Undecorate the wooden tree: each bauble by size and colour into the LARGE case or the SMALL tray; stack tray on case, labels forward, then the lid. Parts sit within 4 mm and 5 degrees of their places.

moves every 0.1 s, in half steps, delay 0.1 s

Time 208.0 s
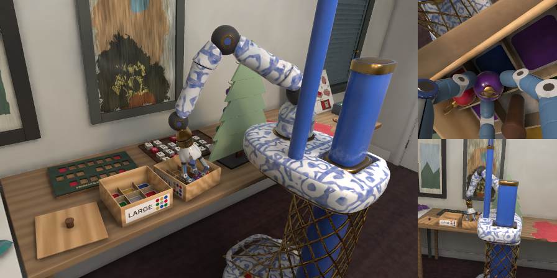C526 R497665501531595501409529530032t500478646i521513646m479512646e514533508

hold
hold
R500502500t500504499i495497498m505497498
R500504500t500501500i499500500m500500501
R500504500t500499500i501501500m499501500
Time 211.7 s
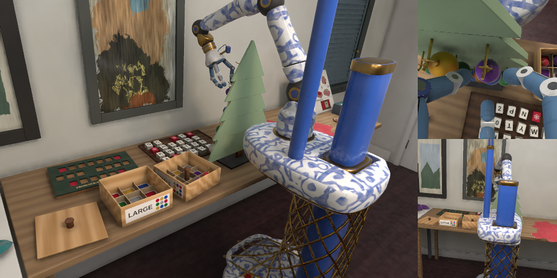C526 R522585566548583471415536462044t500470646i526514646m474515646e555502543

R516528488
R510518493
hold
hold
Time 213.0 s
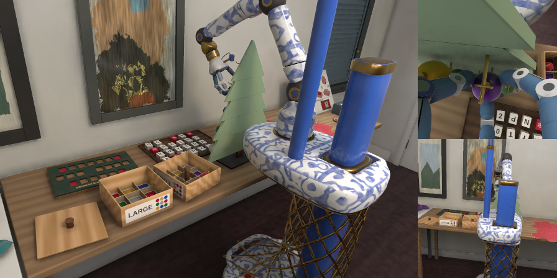C526 R526592563548583471415536462035t500474646i522513647m477513646e556501542

R497496504t500501500i498499499m501500500
R495490507t500505498i493496497m504498497
R485486516t500507497i490495496m507496496
R476488520
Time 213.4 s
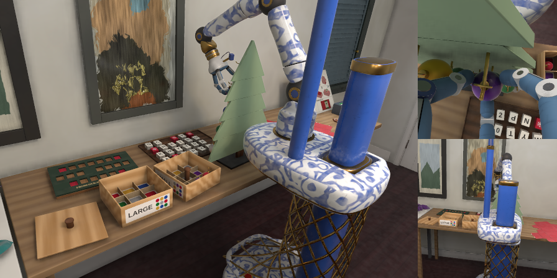C526 R525591564548583471415536462035t500474647i521512646m478512647e556502542

R460510504500498500500t500506498i492495497
R447538479501496502500
R444562449506494504500
R447578428509494505500i492495497m508496497
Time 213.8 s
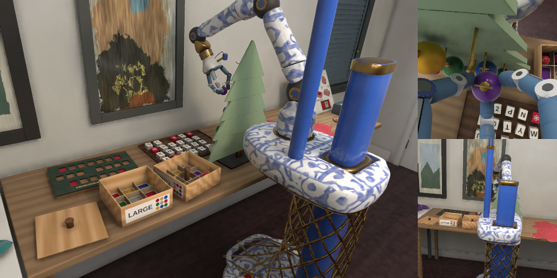C526 R517593564548583472415536461033t500475646i520512646m479512646e550505545

R453584416514494506500t500507498i490494497m509495497
R458586414517494507500t500508497i489493495m510495496
R463584414520494510500
R466584412521496512500i489493495
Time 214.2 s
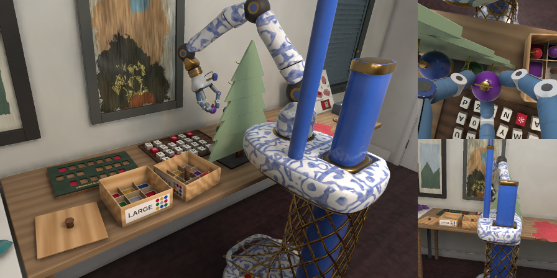C526 R507611548546587482416537460032t500475646i520512647m479512646e541509540

R470584415520496515500e459516449
R472588416519496515500
R475586421514496515500
R479582430507496514500
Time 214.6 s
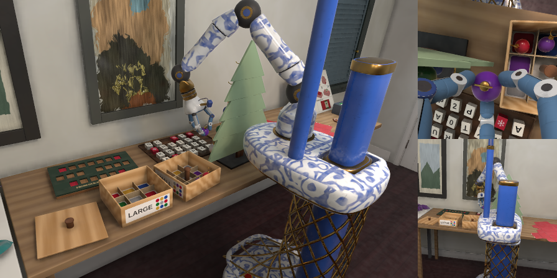C526 R500630530539592497414535463032t500475646i520512646m479512646e532513530

R486570449503496512500
R491554469502496508500
R496530487501498506500
Rt500507498i491494496m509496497
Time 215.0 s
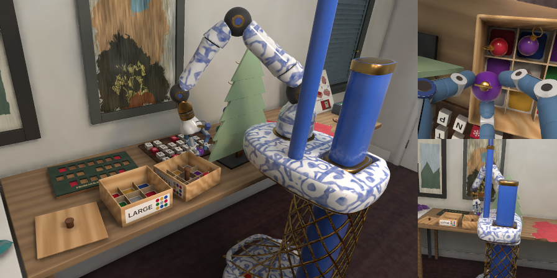C526 R497645518532595502413530461032t500475646i520512646m479512646e524520524

Rt500506498i492495496m507497497
Ri492495497m507497498
R500504500
R499530498
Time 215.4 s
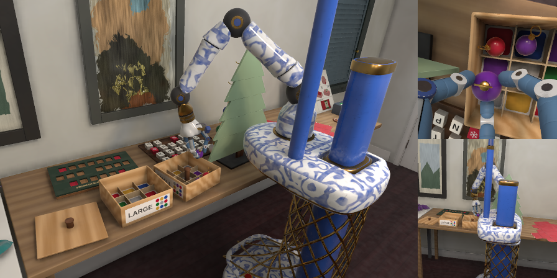C526 R497646518531595502412529461033t500475646i520512646m479512646e524520524

R499558498
R499572498
R499570498i490494496m508496497
R500554500t500507497i489494495m509495496
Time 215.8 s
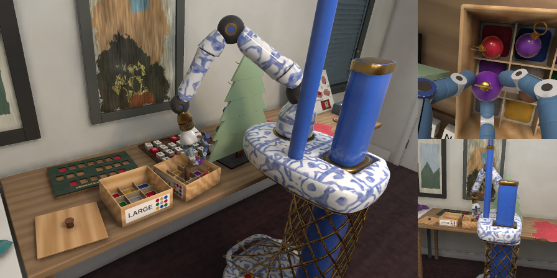C526 R496656517531595502413529461033t500475646i520512647m479512646e519527524

R500536500t500508497i488493495m510495496
R503516501t500507498i490494496m509496497
R500504500t500505498i492495496m507497497
hold
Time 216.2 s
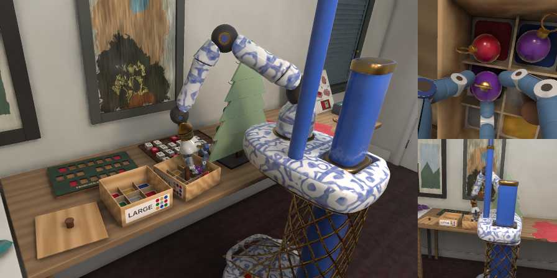C526 R497665517531595502412529461032t500475646i520512646m479512646e515533523

hold
R500502500t500504498i494496497m505498498
R501504502t500502500i498499500m502499500
R501504502t500499500i500501500m499500500
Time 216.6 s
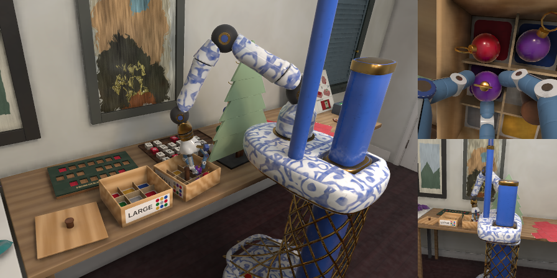C526 R496665517531595502412529461033t500475646i520512646m479512646e515533523

Rt500499500i501501500m499501500
Rt500498500i502501500m498501500
R502498499t500498500i503502500m498502500
R502490499t500497500
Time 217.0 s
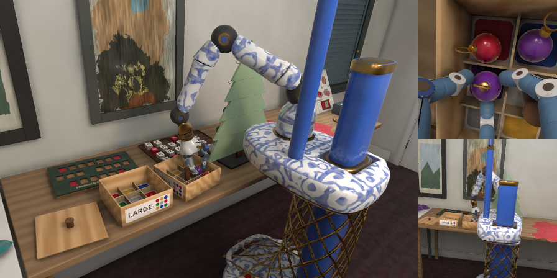C526 R496666517531595501412529461036t500473646i521512646m477513646e514534524

R500476500t500497500
R501448502499502498500t500499500i502502500
R502426508503508496500i502501500
R506418530507526492500m499500500
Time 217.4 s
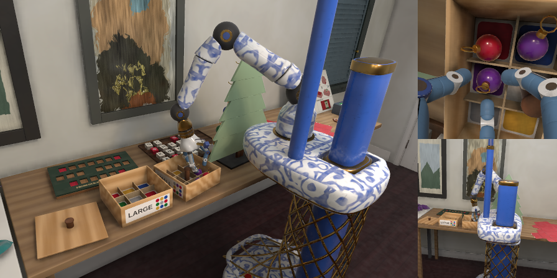C526 R496660517531595501412529462041t500470646i524514646m475514647e517530524

R508418554513544485500
R510424571515554481500
R509430573515558481500
R511432577518558482500m500501500
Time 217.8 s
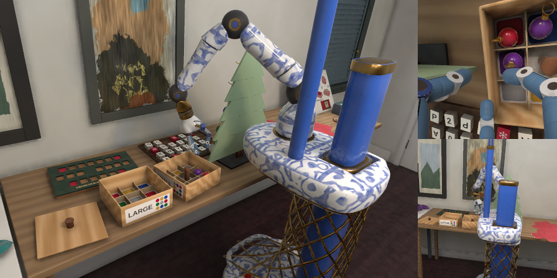C526 R498643527539592500408539489043t500471646i525515646m475514647e524521526

R512436579518558482500
R513438578518556482500
R517438581517556481500
R521436581517558481500
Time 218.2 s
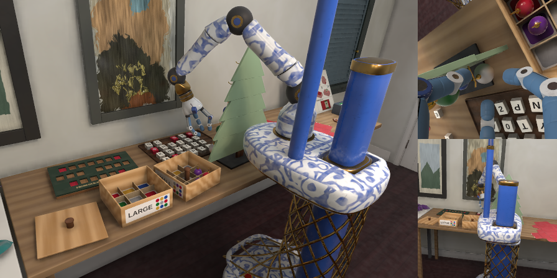C526 R501629543548587492418548532043t500471646i525515646m475515647e527518531

R523438580517558481500
R529438577517556481500
R534438575517556481500
R543436570517556481500
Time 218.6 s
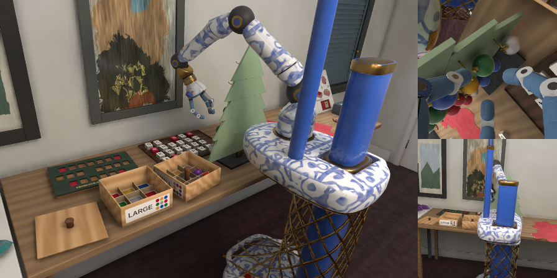C526 R506614561554581480450551570043t500471646i525515646m475515647e530518539

R552434566517556481500
R560430560517556481500
R567430552515554481500
R573434540515548481500
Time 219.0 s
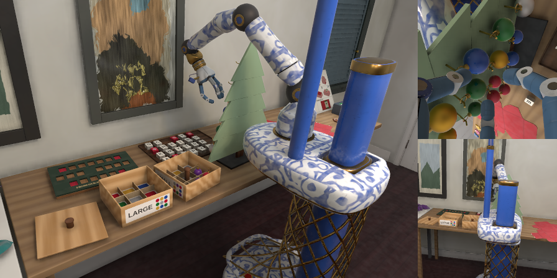C526 R516601573554578468485546588043t500471646i525515646m475515647e535516543

R575436530516544483500
R564448518514536487500
R549464510510524488500
R526482503505512493500
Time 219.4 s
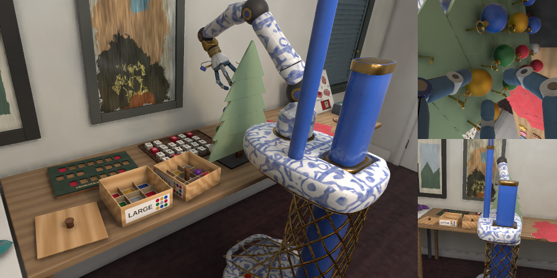C526 R530588580551576460519536592043t500471646i525515646m475515647e543510544

R509494500
hold
hold
R505508496t500497500i503502500m497501500
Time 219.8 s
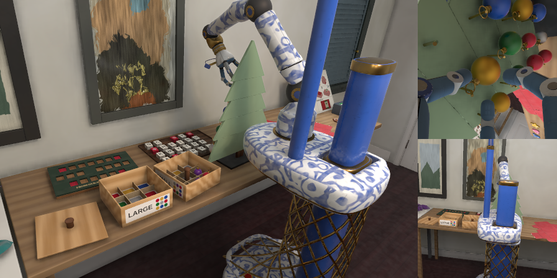C526 R534586580551576459525533591043t500471646i525515646m475515647e544508543

R513518489t500493500i506504500m494503500
R517522485
R517522485i504502500
R514520487
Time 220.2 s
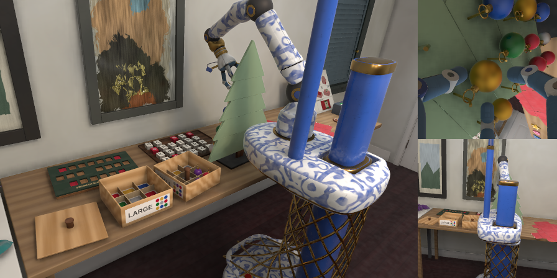C526 R537590578551576459525533591055t500465647i530518646m470517647e545507542

R511516490
R506508495
hold
R500500500
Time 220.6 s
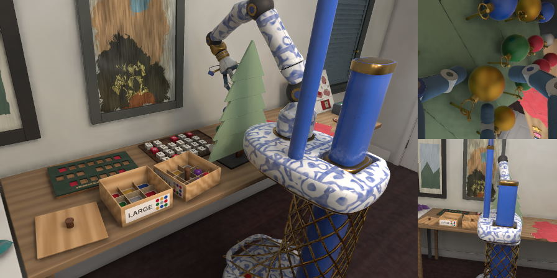C526 R539592576551576459525533591056t500464647i531518646m469518647e546506542

hold
Rt500503500i498499500m503498500
R502502499t500505500i496498500m504497500
R504504498m504497500
Rt500505500i496498500m505498500
Rt500505500i496498500m505498500
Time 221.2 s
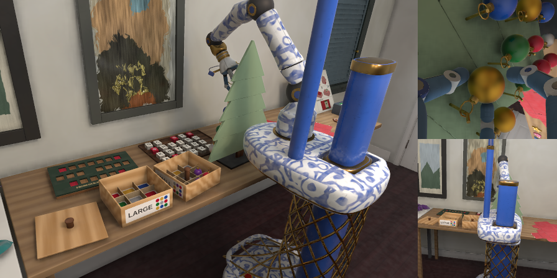C526 R539593576551576459525533591049t500468646i529517646m472516647e546506542

Rt500505500i496498500m505498500
Rt500499500i496498500m500499500
Rt500502499i498499499m503498499
Rt500506498i494496498m508495497
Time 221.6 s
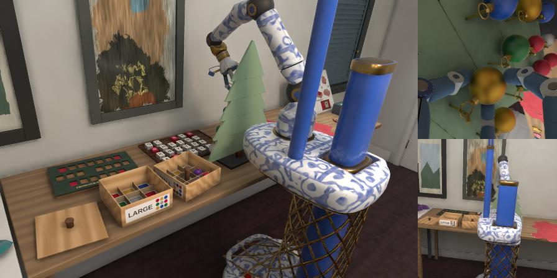C526 R539593576551576459525533591044t500471647i526515647m475515647e546506542

R499496503t500510497i491494496m512493495
R495490507t500510497i490494496m512493495
R484484517
R472484520
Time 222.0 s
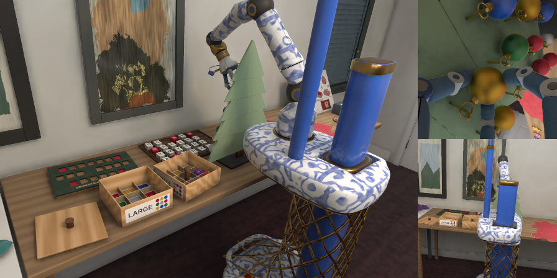C526 R538592577551576459525533591041t500471647i525514646m476514646e546507542

R446494499500500504500e474518501
R423504470498500510500
R410516439500500513500
R412526418500500513500
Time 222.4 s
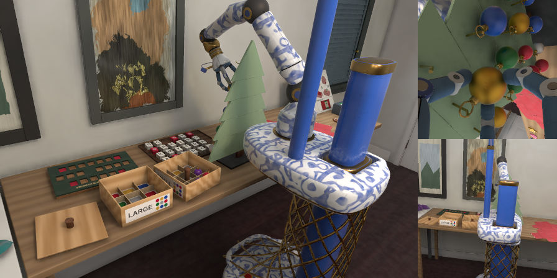C526 R527591576548577459524534591041t500472647i525514646m476514646e541510542

R414532406500500513500
R419536401503500514500
R423538400503500514500
R425540396504500513500
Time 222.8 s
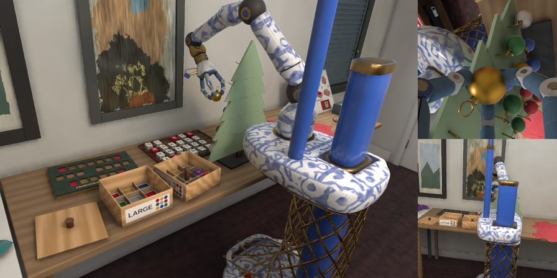C526 R509597558541582460520535592041t500472647i525514646m476514646e538510535

R426544398504500513500
R430544396503498512500
R432546395503498512500
R432546393504500513500
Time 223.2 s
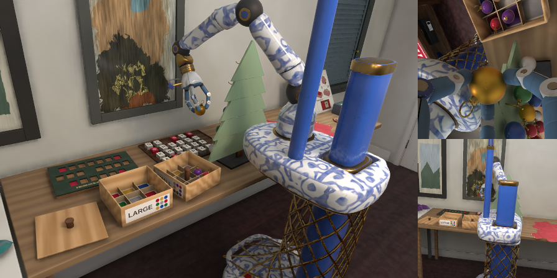C526 R494606536535586463516534593041t500472647i525514646m476514646e533511526

R435546394504502513500
R435546394504502513500
R435548394504500513500e470526448
R436548395504502513500
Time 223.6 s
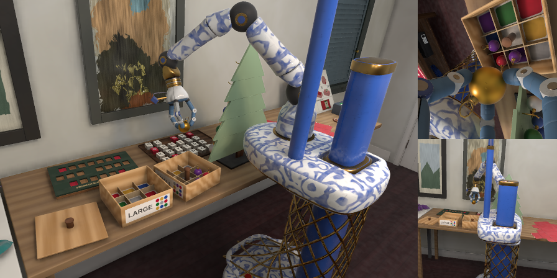C526 R479616513528590465513532594041t500472647i525514646m476514646e528515518

R436548395505502515500
R436548395505502515500
R436548395503504516500
R434548396502504517500
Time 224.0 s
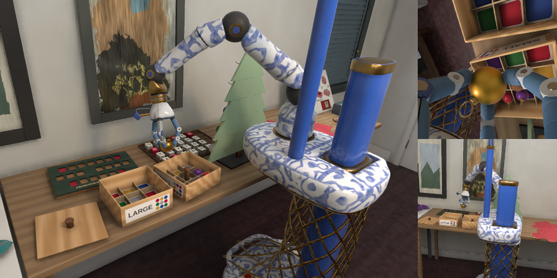C526 R466627491520593469511530595041t500472647i525514646m476514646e521523506

R432548397502506517500
R432548397502506519500
R434548401502506519500
R439542412500506518500
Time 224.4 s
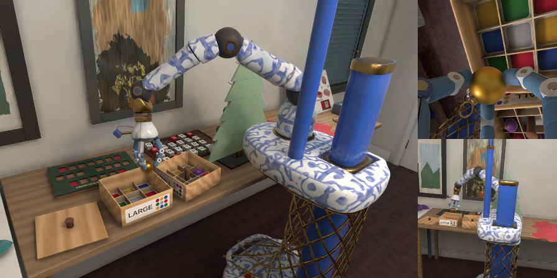C526 R452637469509595470511529595041t500472647i525514646m476514646e515535496

R451536431499506516500
R463528451498506514500
R479516475
hold
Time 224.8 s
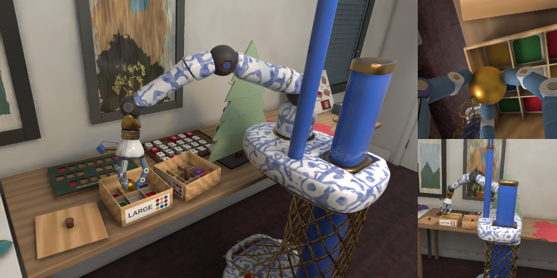C526 R441645454498595470512530595041t500472647i525514646m476514646e512547488

hold
Rm510492496
R500504500
R501532502500498500500
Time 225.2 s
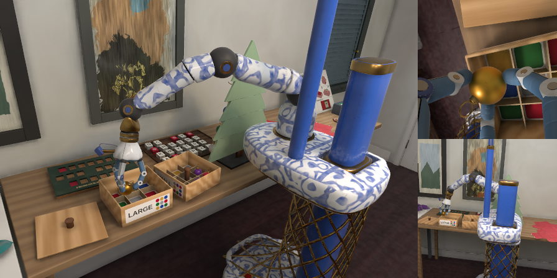C526 R440646453496595469512531594041t500472647i525514646m476514646e512547488

R501562502500496500500
R498576501
R500574500
R503558501
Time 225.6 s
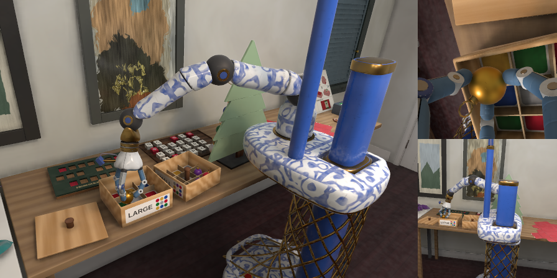C526 R440657453497595469511531595041t500471647i525514646m476514646e510555488

R501540502
R500518500
hold
R500498500
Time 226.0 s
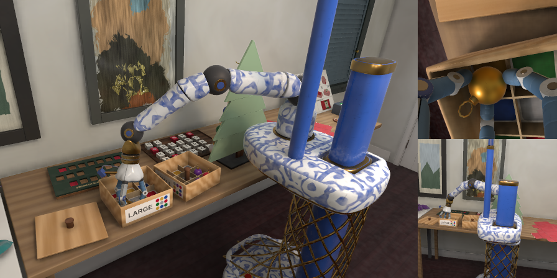C526 R440666453497595469511531595041t500471647i525514646m476514646e509562488

hold
Rt500507497i493496497m508495497
R500502500t500502499i497499499m503498499
R500504500t500499500i501500500m499500500
R500504500t500499500i501501500m499501500
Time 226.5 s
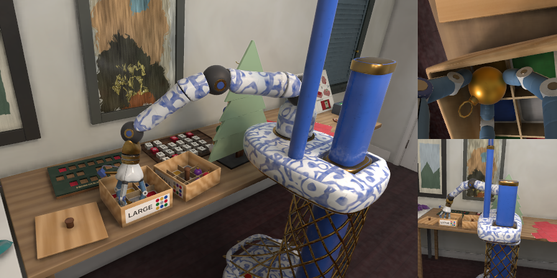C526 R440666453497595469511531594042t500471646i525515646m475514646e509562488

Rt500498500i502501500m498501500
Rt500498500i502501500m497502500
R500500500t500497500i503502500m496502500
R500490500i501501500m495503501
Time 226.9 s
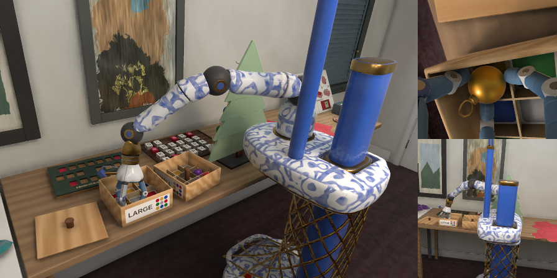C526 R440666453497595469511531595046t500468647i527515646m475514646e509562488

R501476502
R502454504500498500500
R508436512500496500500i501500500m500501500
R524434544495488498500
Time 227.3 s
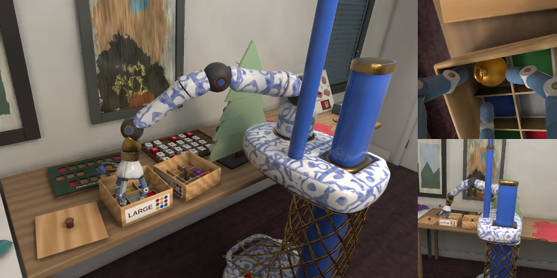C526 R440661453497595469510531595052t500466647i529517646m470517647e509558488

R542444577489480496500
R552450597488474497500e511426573
R556452602489472496500
R555454600489470496500
